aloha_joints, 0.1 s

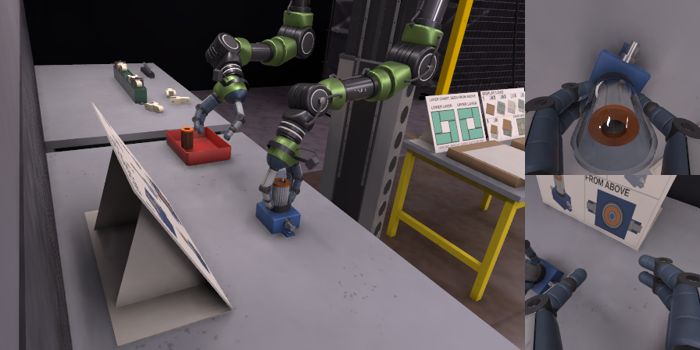R joints 0 -7 102 51 -72 55, 550 -122 174, 66 14 -74, 21 -98 0, 65, tips 0 -42 146, 12 41 147, -12 41 147. L joints -17 6 80 -13 -47 -160, 548 94 66, 0 0 -100, 100 -5 0, 48, tips 0 35 145, 12 -30 146, -12 -30 146. Torso joints 832. Base. Camera 1246 555 523, -72 -54 -43, -62 78 7
[-0.304, 0.099, 1.396, -0.221, -0.825, -2.799, 0.38, 0.000, 0.035, 0.145, 0.012, -0.030, 0.146, -0.012, -0.030, 0.146, 0.006, -0.128, 1.788, 0.894, -1.250, 0.960, 0.52, 0.000, -0.042, 0.146, 0.012, 0.041, 0.147, -0.012, 0.041, 0.147, 0.832, 0.000, 0.000, 0.000]

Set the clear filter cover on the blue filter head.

[-0.303, 0.093, 1.411, -0.205, -0.826, -2.816, 0.26, 0.000, 0.011, 0.138, 0.012, -0.013, 0.141, -0.012, -0.014, 0.141, 0.006, -0.130, 1.790, 0.894, -1.250, 0.958, 0.52, 0.000, -0.042, 0.146, 0.012, 0.041, 0.147, -0.012, 0.041, 0.147, 0.832, 0.000, 0.000, 0.000]
